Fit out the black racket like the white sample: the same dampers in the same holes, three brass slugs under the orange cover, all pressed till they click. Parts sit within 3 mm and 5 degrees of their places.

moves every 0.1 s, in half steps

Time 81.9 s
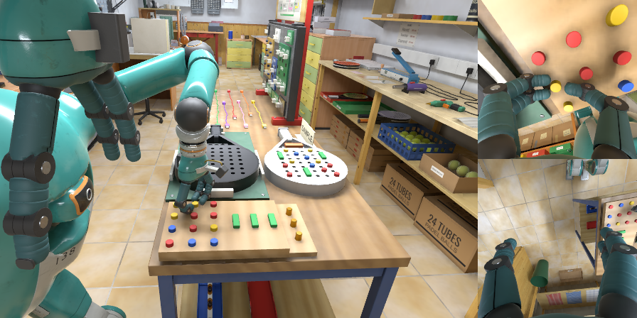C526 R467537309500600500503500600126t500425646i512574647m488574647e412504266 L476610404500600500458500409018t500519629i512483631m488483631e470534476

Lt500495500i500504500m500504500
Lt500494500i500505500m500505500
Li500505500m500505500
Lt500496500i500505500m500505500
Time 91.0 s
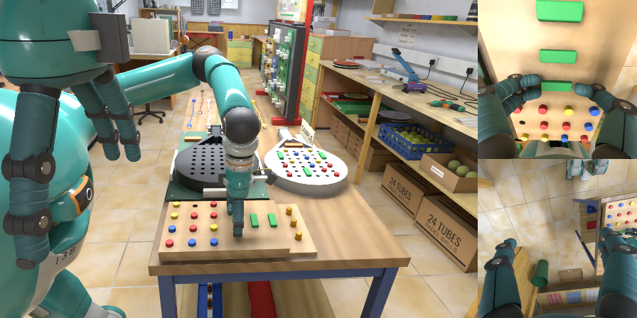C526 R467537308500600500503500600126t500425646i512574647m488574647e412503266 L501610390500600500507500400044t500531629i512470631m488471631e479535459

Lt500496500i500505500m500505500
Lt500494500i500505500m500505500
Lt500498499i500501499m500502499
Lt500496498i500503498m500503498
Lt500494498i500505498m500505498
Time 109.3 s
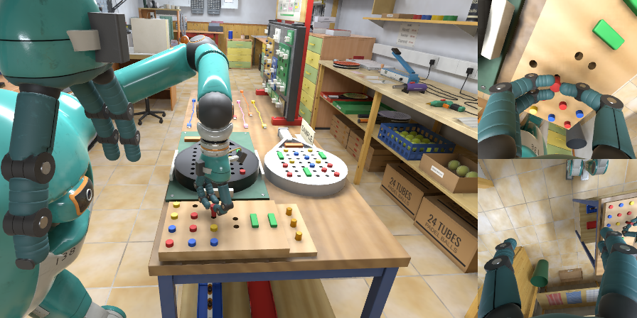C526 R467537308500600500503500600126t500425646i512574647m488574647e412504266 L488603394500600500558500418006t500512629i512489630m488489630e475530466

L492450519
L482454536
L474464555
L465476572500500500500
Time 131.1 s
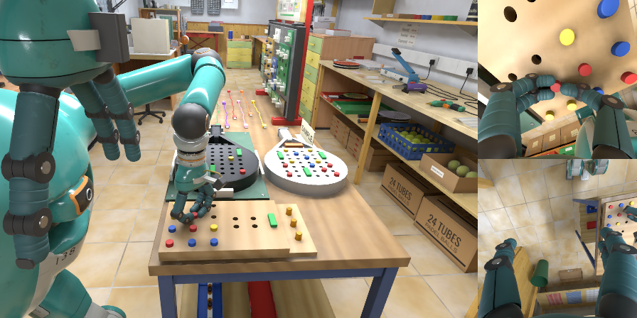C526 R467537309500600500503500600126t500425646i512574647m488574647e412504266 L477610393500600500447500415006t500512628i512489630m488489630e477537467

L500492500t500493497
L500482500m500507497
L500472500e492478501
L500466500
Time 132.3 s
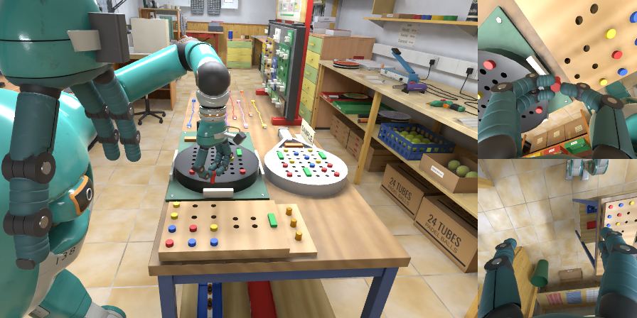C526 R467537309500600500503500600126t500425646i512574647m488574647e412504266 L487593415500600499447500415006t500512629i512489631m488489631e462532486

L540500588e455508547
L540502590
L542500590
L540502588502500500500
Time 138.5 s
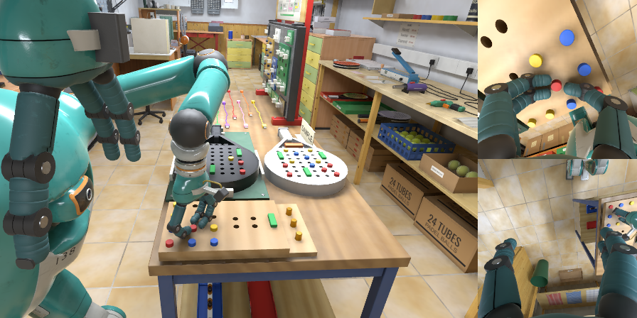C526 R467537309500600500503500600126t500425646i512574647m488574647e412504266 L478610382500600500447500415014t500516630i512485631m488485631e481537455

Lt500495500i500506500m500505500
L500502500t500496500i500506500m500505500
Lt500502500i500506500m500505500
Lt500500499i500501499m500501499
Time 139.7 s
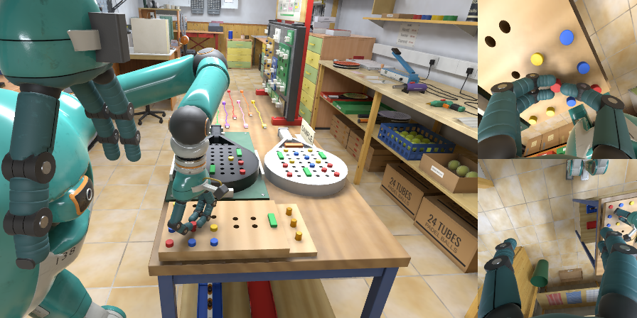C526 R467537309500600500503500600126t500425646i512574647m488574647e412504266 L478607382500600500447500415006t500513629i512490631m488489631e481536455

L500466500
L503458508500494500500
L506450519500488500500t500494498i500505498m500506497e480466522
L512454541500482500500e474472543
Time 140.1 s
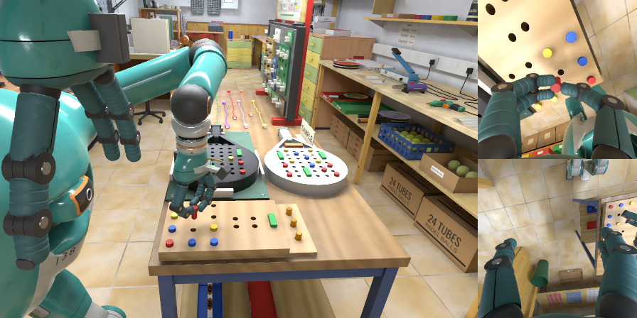C526 R467537308500600500503500600126t500425646i512574647m488574647e412504266 L479597385500600500452500412006t500512629i512490631m488489631e478531458

L519462560500476500500i500506497e469484564
L525476580500472500500t500494497m500507496e463496572
L528488590500468500500e456500579
L528494594500466500500
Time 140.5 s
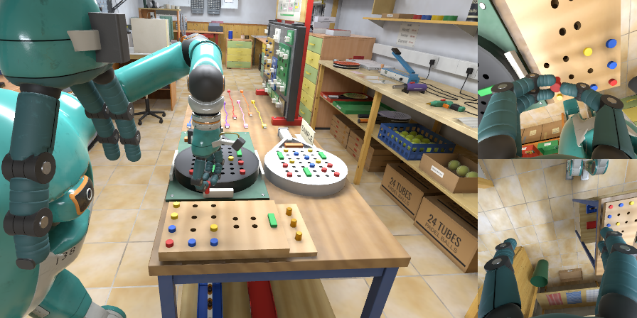C526 R467537309500600500503500600126t500425646i512574647m488574647e412504266 L485593403500600499473499404006t500512629i512490631m488489631e470529474

L528498592502466500500
L528500592502466500500
L530500593502466500500
L530500593500466500500
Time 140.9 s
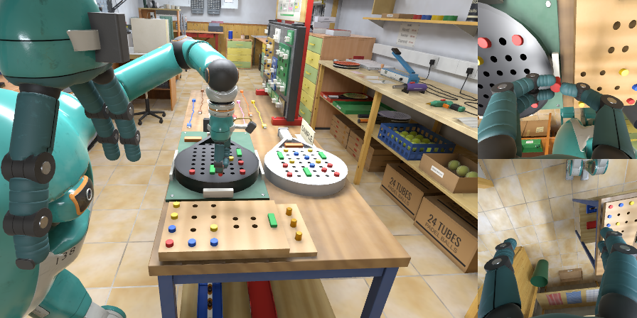C526 R467537308500600500503500600126t500425646i512574647m488574647e412504266 L491593424500600500499500400006t500512629i512490631m488489631e459532489

L528502594500468500500
L525508588502472500500e456506537
L522514576502478500500
L517518550500484500500
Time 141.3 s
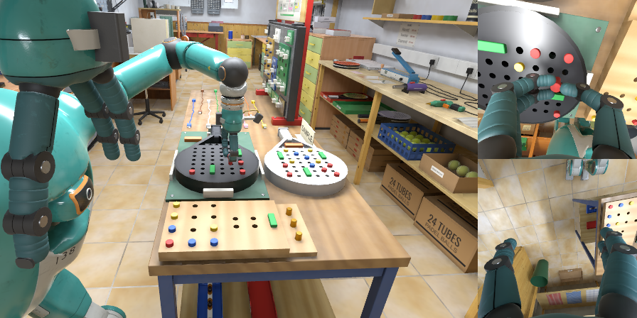C526 R467537309500600500503500600126t500425646i512574647m488574647e412503266 L497595442500600500519500402006t500512629i512490631m488489631e449534498

L509522527500490500500
L503514512
hold
hold
Lt500493497i500507496m500508495
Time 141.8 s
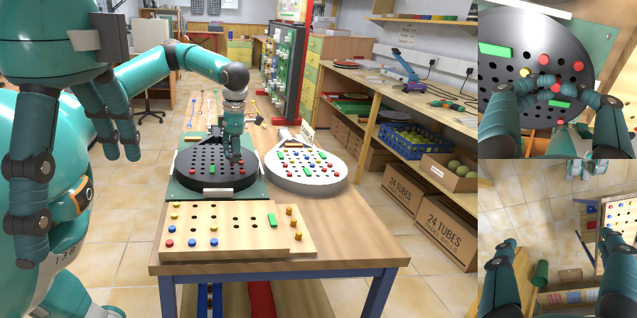C526 R467537308500600500503500600126t500425646i512574647m488574647e412503266 L498597444500600500522500402006t500512629i512490631m488489631e448535500

L502504498502500500500t500491495i500509494m500510494
L502508496i500510494m500511493
L500512498t500490494
L498512500
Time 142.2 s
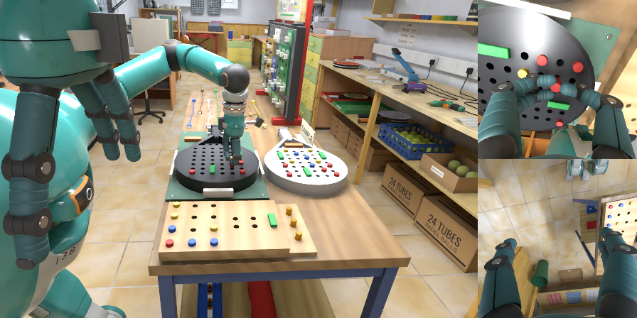C526 R467537308500600500503500600126t500425646i512574647m488574647e412503266 L498598443500600501522500402006t500512629i512490631m488489631e449536499

L498510500
L500510500t500490495
L500510500
L500510498
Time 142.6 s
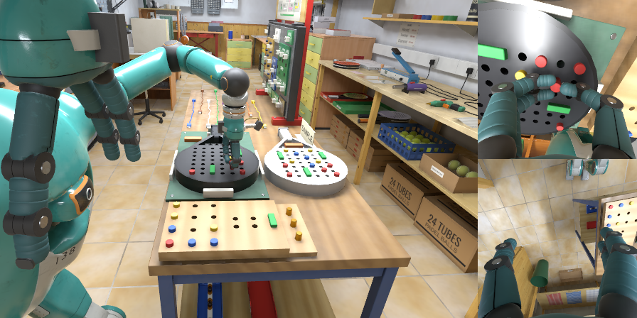C526 R467537309500600500503500600126t500425646i512574647m488574647e412503266 L498601443500600501522501402006t500512629i512490631m488489631e449537499

L500510498
L500510498
L500508498
L500508498
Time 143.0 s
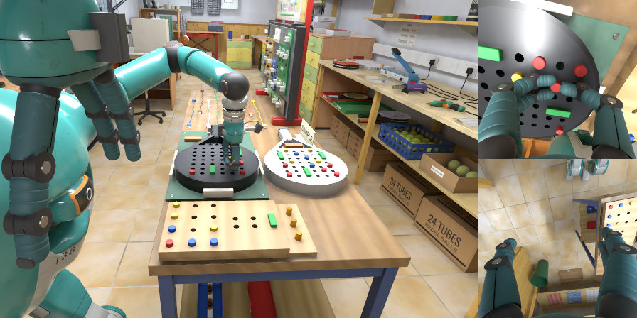C526 R467537309500600500503500600126t500425646i512574647m488574647e412503266 L498603443500600501522501402006t500512629i512490631m488489631e449537499

L500510498t500489493i500511493m500513492
L500512500t500488493i500512493
L500514500
L500518500
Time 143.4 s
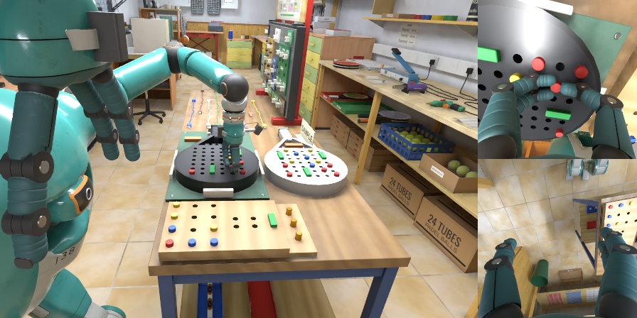C526 R467537308500600500503500600126t500425646i512574647m488574647e412503266 L498604443501600501522500402006t500512629i512490631m488489630e449537499

L500518500
Lt500487492m500512494
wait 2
L500508500t500492496i500507497m500508497
L500500500t500499500i500502500m500502500
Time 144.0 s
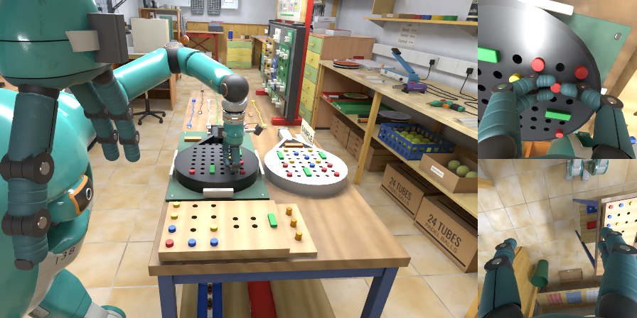C526 R467537308500600500503500600126t500425646i512574647m488574647e412503266 L498604443501600501522501402006t500512629i512490631m488489630e449538499

L500498500t500501500i500499500m500499500
L500496500t500503500i500497500m500497500
L500490500t500504500i500496500m500496500
L498480498t500504500i500496500m500496500
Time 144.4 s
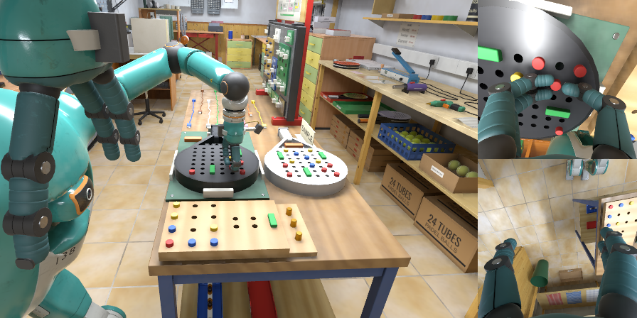C526 R467537308500600500503500600126t500425646i512574647m488574647e412503266 L498603443500600501522501402013t500516630i512487631m488486631e449537499

L491474489500496500500i500496500
L481474476500494500500m500498500
L467478457500490500500e507484489
L453486439500484500500e514480482
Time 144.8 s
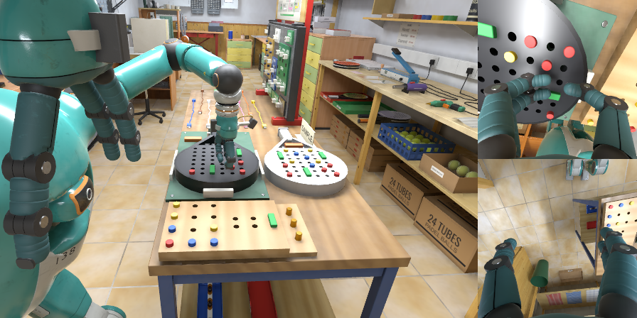C526 R467537309500600500503500600126t500425646i512574647m488574647e412503266 L492597436501600501528500404017t500518629i512483631m488483631e450535498

L444494430500482500500
L442500426500480500500
L442500426498478500500
L440502426498478502500
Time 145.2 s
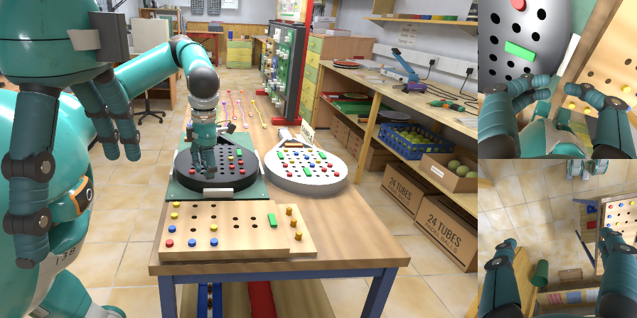C526 R467537309500600500503500600126t500425646i512574647m488574647e412504266 L479597420501600500543500410017t500518629i512483631m488483631e456532492

L442506426500478502500e545482449
L444512428500480500500e544478443
L453524441498484500500
L465532457498488500500
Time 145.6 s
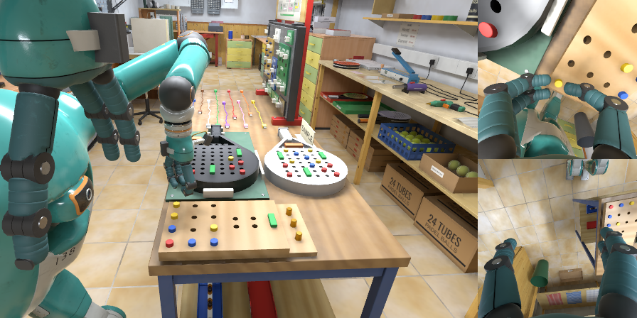C526 R467537308500600500503500600126t500425646i512574647m488574647e412504266 L467601406501600501555500416017t500518629i512483631m488483631e465528480

L479534474498490500500
L491530489
L496518496500498502500
hold
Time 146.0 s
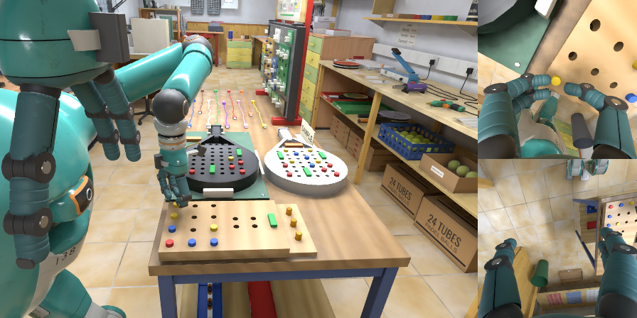C526 R467537309500600500503500600126t500425646i512574647m488574647e412504266 L465606403500600501558500418017t500518629i512483631m488483631e470530475

hold
L500506502
L500514502
L500518500
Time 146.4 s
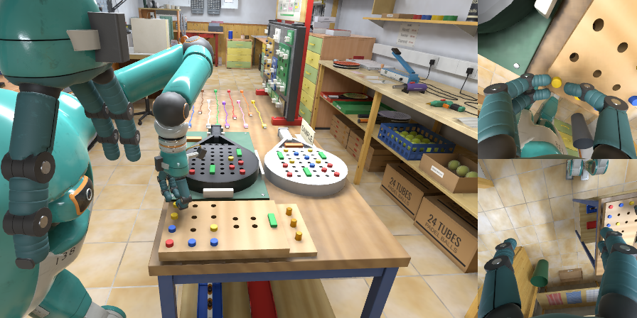C526 R467537309500600500503500600126t500425646i512574647m488574647e412504266 L465608403500600501558501418017t500518629i512483631m488483631e470531475

L502516500t500495500i500505500m500505500
L500512500498500500500t500494500
L500506500i500506500m500505500
Lt500496500i500506500m500505500
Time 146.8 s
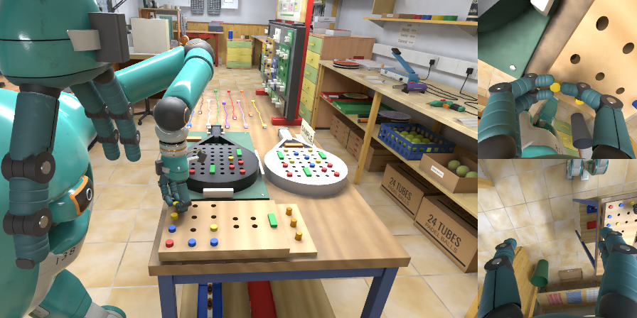C526 R467537309500600500503500600126t500425646i512574647m488574647e412504266 L465610403500600500558500418008t500513630i512488631m488488631e471533476

Lt500502500i500501500m500505500
Lt500500499i500502499m500502499
Lt500496497i500504497m500503497
Lt500494496i500504497m500503497
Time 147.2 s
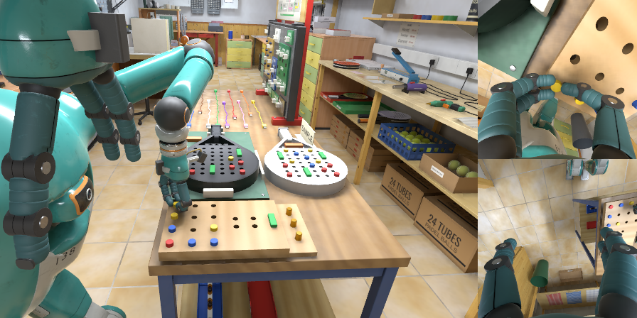C526 R467537309500600500503500600126t500425646i512574647m488574647e412504266 L465610403500600500558500418007t500513629i512489631m488489631e470533476

hold
Lt500494498i500505498m500505498
hold
L500492500i500506497m500505497
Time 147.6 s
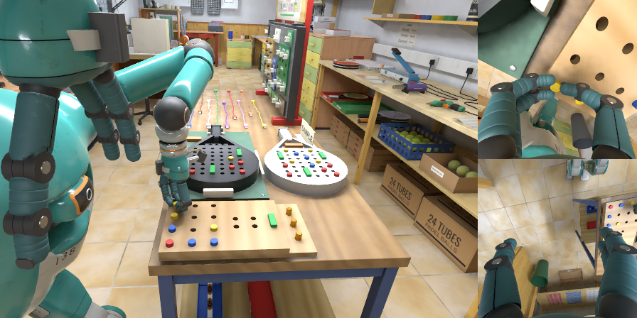C526 R467537309500600500503500600126t500425646i512574647m488574647e412504266 L465610403500600500558500418006t500512629i512489631m488489631e470533476

L500482500t500495497m500506497
L500472500
L500466500e486476503
L503456508
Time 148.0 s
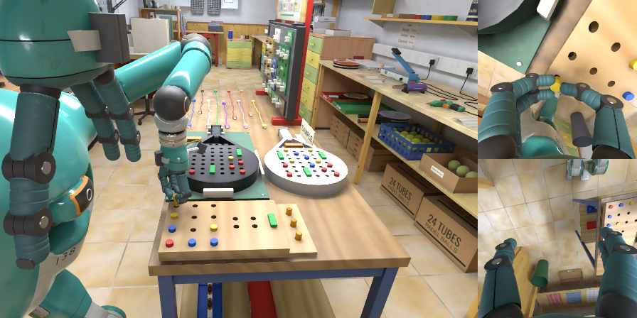C526 R467537308500600500503500600126t500425646i512574647m488574647e412504266 L465603404500600500558500418006t500512629i512489631m488489631e468529476

L504450520
L506456538
L510464555
L514476575
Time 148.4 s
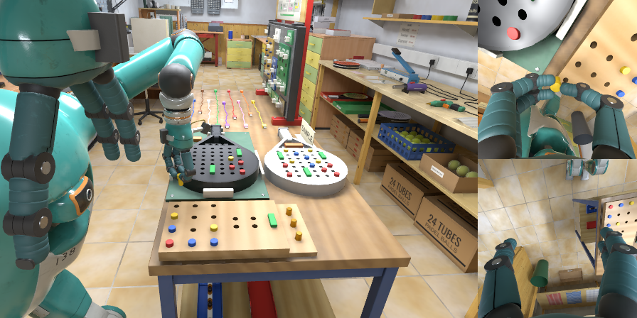C526 R467537308500600500503500600126t500425646i512574647m488574647e412504266 L467594413500600499558499418006t500512629i512489631m488489631e460527485

L518486591
L516494597e417518571
L517498599
L519500599
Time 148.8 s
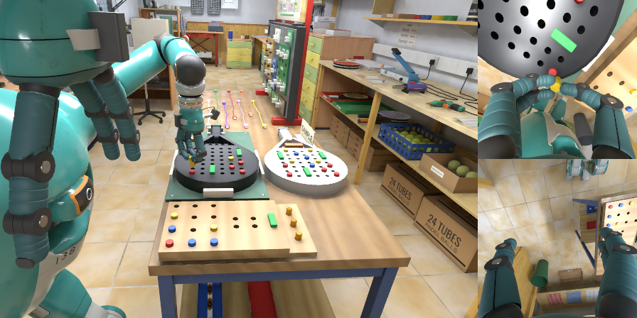C526 R467537309500600500503500600126t500425646i512574647m488574647e412503266 L471593435500600499558499418006t500512629i512489631m488489631e442532502

L518502597t500494497i500507496m500507496
L516506591
L514512579t500493497
L510520555i500508495
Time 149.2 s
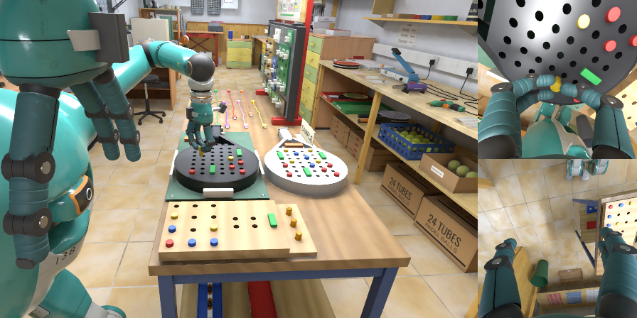C526 R467537309500600500503500600126t500425646i512574647m488574647e412503266 L475594452500600499558499418006t500512629i512489631m488489631e426536509

L505522530m500507495
L503514512t500493496
hold
hold
hold
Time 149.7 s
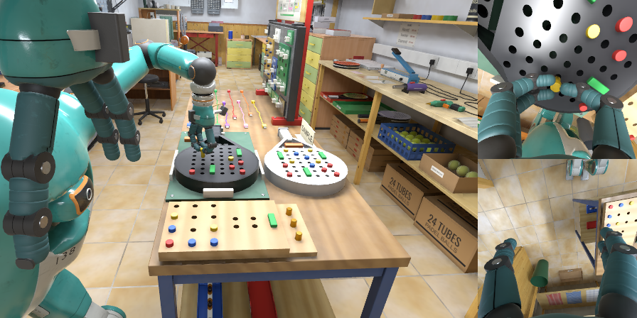C526 R467537308500600500503500600126t500425646i512574647m488574647e412503266 L476597456500600500558500418006t500512629i512489631m488489631e424537510

L500502498t500490494i500511494m500510494
L500506498502500500500t500489493i500512493m500511493
L500510498
L500510498
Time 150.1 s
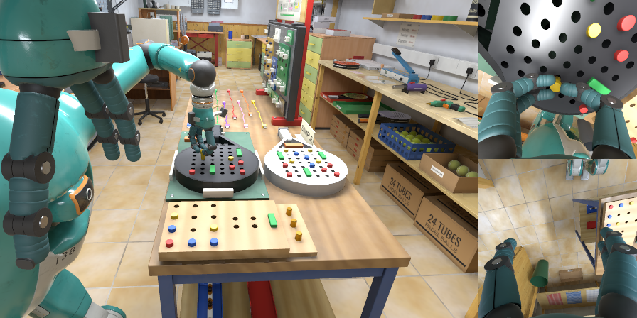C526 R467537308500600500503500600126t500425646i512574647m488574647e412503266 L476599456500600501558500418006t500512629i512489631m488489631e425537510

L500510500
L500510500
L500510498
L500510498
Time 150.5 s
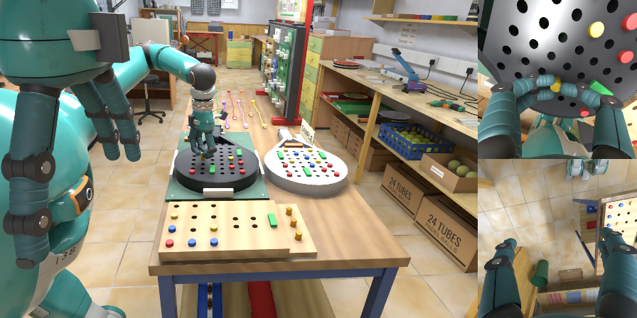C526 R467537309500600500503500600126t500425646i512574647m488574647e412503266 L476601456500600501558501418006t500512629i512489631m488489631e425538510

L500510500
L500510498
L502510498
L502510498
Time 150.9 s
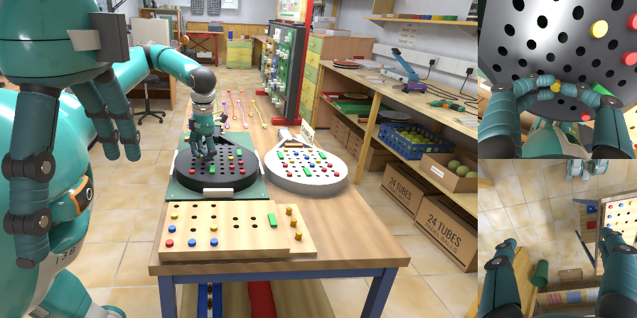C526 R467537309500600500503500600126t500425646i512574647m488574647e412503266 L476603456500600501558501418006t500512629i512489631m488489631e426538510

L500510498
L500510498
L500510498
L500516498
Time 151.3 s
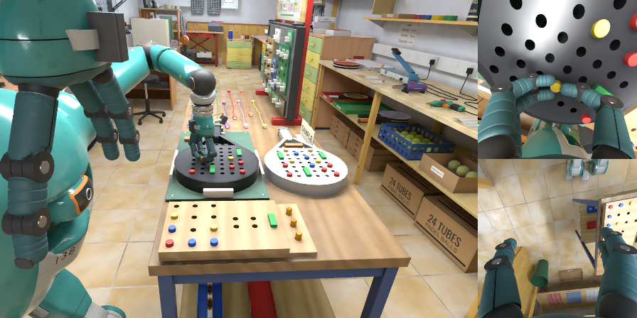C526 R467537309500600500503500600126t500425646i512574647m488574647e412503266 L476604456500600501558500419006t500512629i512489631m488489630e426538510

L500518500
hold
L502500500500500500500
hold
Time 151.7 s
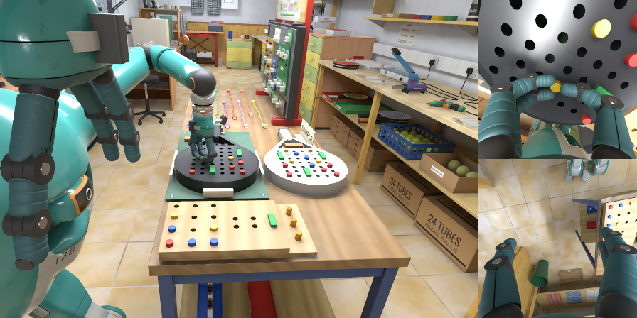C526 R467537308500600500503500600126t500425646i512574647m488574647e412504266 L476604456500600501558501419006t500512629i512489630m488489630e426538510

hold
Lt500488493
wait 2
L498500498t500493496i500507497m500507497
Lt500499499i500501499m500501499
L500500498498500500500t500501500i500499500m500499500
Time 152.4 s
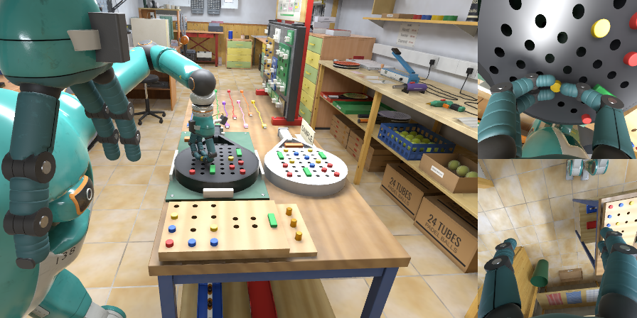C526 R467537309500600500503500600126t500425646i512574647m488574647e412503266 L476604456501600501558500419006t500512629i512489631m488489630e426538510

L500498500t500503500i500497500m500497500
L500490500t500504500i500496500m500496500
L500482496t500505500i500495500m500495500
L500474482500502500500
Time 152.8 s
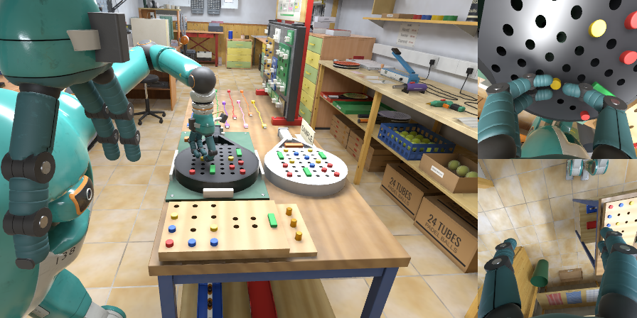C526 R467537309500600500503500600126t500425646i512574647m488574647e412503266 L476602455500600500558500419014t500517629i512485631m488485630e425538510

L502472464500506500500
L505480435500510500500
L507488411500514500500t500500501
L505496399500518500500
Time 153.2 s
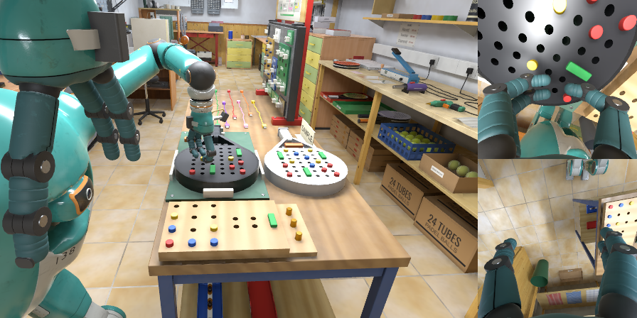C526 R467537309500600500503500600126t500425646i512574647m488574647e412503266 L476598442501600500552500414018t500519629i512483631m488483630e438536505

L505500393500518500500e598482439
L505500393500518500500e595480429
L507500395500520500500e590486422
L507500395498520500500e582490419
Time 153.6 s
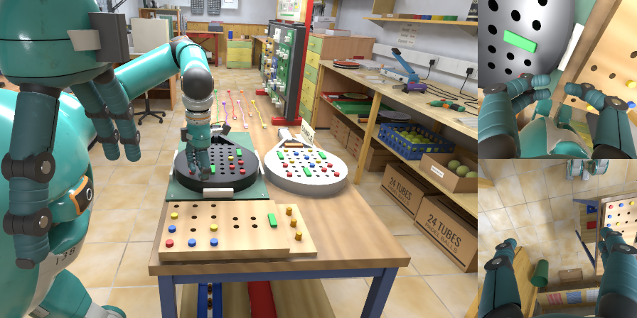C526 R467537309500600500503500600126t500425646i512574647m488574647e412504266 L477598418501600501539501408018t500518630i512483631m488483630e459532490

L507500393498520500500e575492413
L505500395498520500500e566494406
L505502395500520500500e558494401
L505504395500520500500
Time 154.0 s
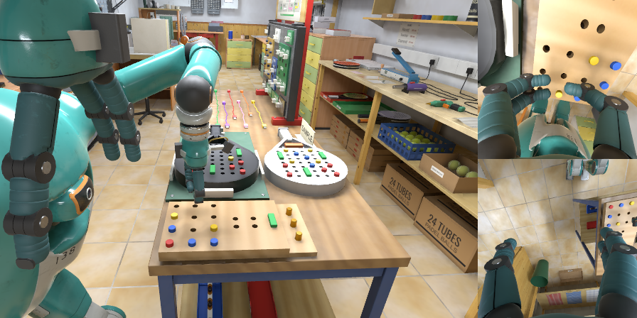C526 R467537309500600500503500600126t500425646i512574647m488574647e412503266 L478598397500600501526501403018t500518630i512483631m488483630e474531468

L505508397498518500500
L506520405498514500500
L504532421498512500500
L503536451498510498500
